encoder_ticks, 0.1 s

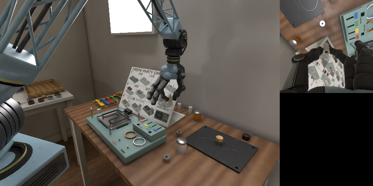R joints 58 34 39 99 -21 54 -138, 652 -326 182, 5 5 -100, -57 82 2, 16, tips 0 -21 175, 30 97 176, 0 18 177, -30 99 175. Torso joints 469. Base. Camera -105 -478 484, 87 36 -34, 38 -93 -3
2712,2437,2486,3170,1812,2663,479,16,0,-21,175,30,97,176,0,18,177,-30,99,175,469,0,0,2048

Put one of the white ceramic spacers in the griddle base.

2711,2393,2513,3250,1826,2638,478,1,0,-13,172,30,95,176,0,6,173,-30,97,176,469,0,0,2048
